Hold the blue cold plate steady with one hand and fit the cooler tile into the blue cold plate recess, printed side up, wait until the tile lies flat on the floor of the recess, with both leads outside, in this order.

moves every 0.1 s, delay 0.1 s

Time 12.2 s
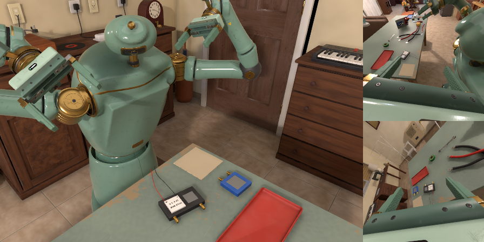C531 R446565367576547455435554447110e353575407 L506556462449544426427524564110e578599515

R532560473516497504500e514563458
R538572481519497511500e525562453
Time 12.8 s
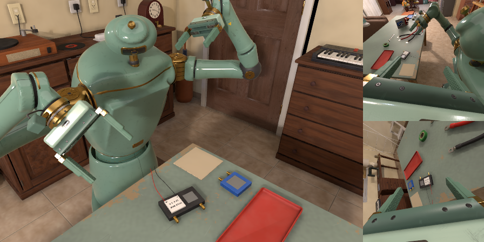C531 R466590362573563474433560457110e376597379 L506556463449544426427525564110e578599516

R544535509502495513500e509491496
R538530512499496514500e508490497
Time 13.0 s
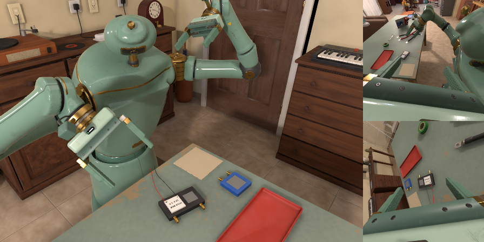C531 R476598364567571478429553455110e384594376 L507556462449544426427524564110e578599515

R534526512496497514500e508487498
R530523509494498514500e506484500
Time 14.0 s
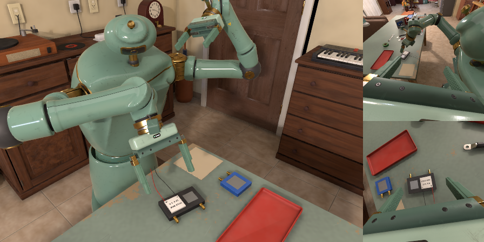C531 R492612368533583454415505447110e413572375 L507556462449544426427524564110e578599516

R502501497496501503500e474499502
R502501498
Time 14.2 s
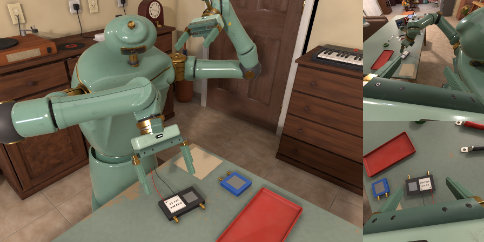C531 R492612367530582452415501448110e414570376 L506556462449544426427524564110e578599515

hold
hold
hold
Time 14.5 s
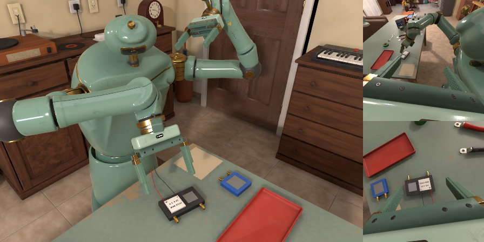C531 R493612367531582451415501448110e414570376 L506556462449544426427524564110e578599515

hold
hold
R504501498500500501500
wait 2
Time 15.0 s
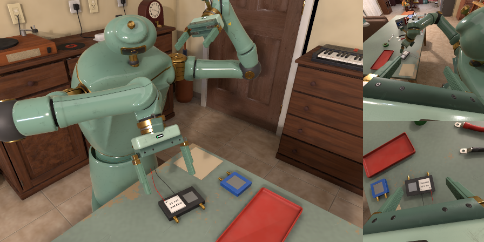C531 R493612367530582451415500448110e415570376 L506556462449544426427524564110e578599516

R502502499
hold
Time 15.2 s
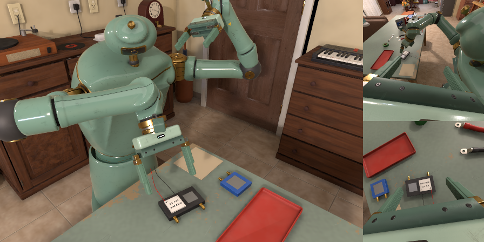C531 R493612367530582451415500448110e415570376 L506556462449544426427524564110e578599516

hold
L509508492502501501500
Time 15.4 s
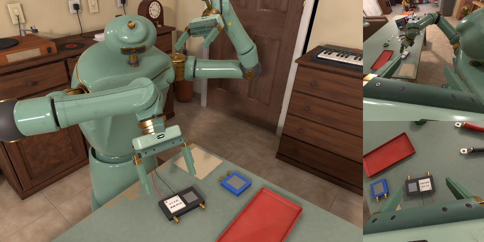C531 R493612367530582451415500448110e415570376 L506556462449544426427524564110e578599516

R503502498 L513515483505502501500
R503504498 L519523474507503502500
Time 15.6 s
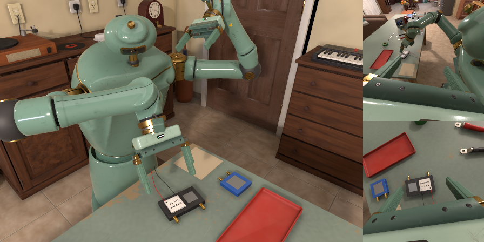C531 R493612367530582451415500448110e415570376 L508559459448546428428522566110e577601515

R503505498 L522529468508504502500
R503504498 L524531465508504503500e492500469
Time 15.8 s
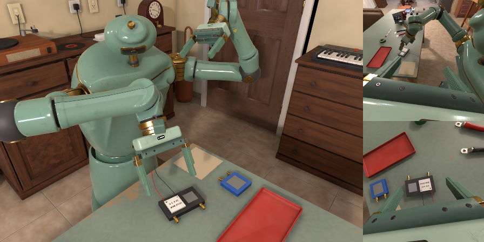C531 R493613367530582451415500448110e415570375 L512565452445550433430517569110e577605515

R502504498 L523530464508504503500
R502505498 L523531463507504503500
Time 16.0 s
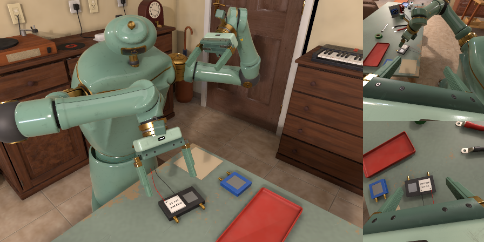C531 R493614367530582451415500448110e415571375 L517571444442552438432511572110e577609513

R502504498500500500460 L523530464505503503464
R503504499500500500460 L524530463504502503500
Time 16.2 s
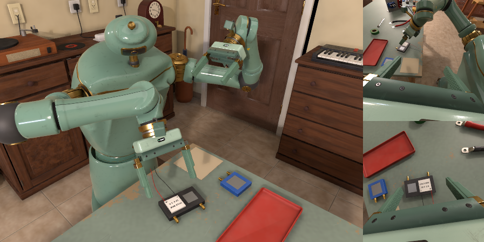C531 R493614366530582451415500448102e415571375 L521577437439553441434506575095e576612511

R503505499500500500464 L524530462504501502500
R503505498 L523530462503500502500
